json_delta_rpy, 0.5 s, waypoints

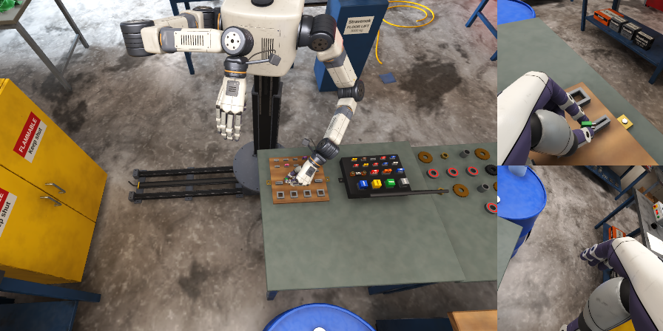R 521 19 1381, 0 0 -100, 100 0 0, 96, tips 15 -12 123, 21 106 124, 4 106 125, -13 107 122, -28 104 102. L 450 193 933, -2 -64 -77, -100 4 0, 0, tips 16 -38 125, 16 -55 126, 6 -44 65, -10 -41 58, -21 -41 53. Base. Camera 1023 181 2019, -48 -14 -86, -21 98 -4

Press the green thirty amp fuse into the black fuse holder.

{"right": {"position": {"x": -0.1, "y": 0.0, "z": 0.0}}, "left": {"position": {"x": 0.0, "y": 0.0, "z": 4.0}, "grip": 0.07, "thumb": {"thumb_x": 0.0, "thumb_y": 7.8, "thumb_z": 0.2}, "index": {"index_x": -1.2, "index_y": -8.6, "index_z": 0.2}, "middle": {"middle_x": 0.0, "middle_y": 0.0, "middle_z": 2.0}, "ring": {"ring_x": 0.0, "ring_y": 0.0, "ring_z": 2.0}, "little": {"little_x": 0.0, "little_y": 0.0, "little_z": 2.0}}}
